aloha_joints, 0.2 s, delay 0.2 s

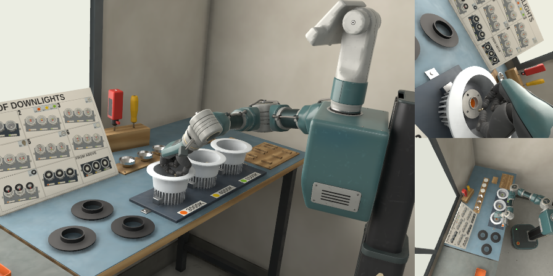R joints 70 41 -77 121 36 -104 69, 507 -124 70, -3 -29 -96, 100 -9 0, 0, tips 18 35 106, 19 54 108, 6 43 69, -10 41 62, -21 39 56. Torso joints 643. Base. Camera 1 1110 664, 30 -89 -33, -93 -35 9
[1.217, 0.724, -1.347, 2.106, 0.635, -1.809, 1.198, 0.00, 0.018, 0.035, 0.106, 0.019, 0.054, 0.108, 0.006, 0.043, 0.069, -0.010, 0.041, 0.062, -0.021, 0.039, 0.056, 0.643, 0.000, 0.000, 0.000]

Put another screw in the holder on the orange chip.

[1.213, 0.720, -1.350, 2.103, 0.629, -1.806, 1.201, 0.00, 0.018, 0.038, 0.105, 0.019, 0.053, 0.107, 0.006, 0.043, 0.069, -0.010, 0.041, 0.061, -0.021, 0.039, 0.056, 0.643, 0.000, 0.000, 0.000]
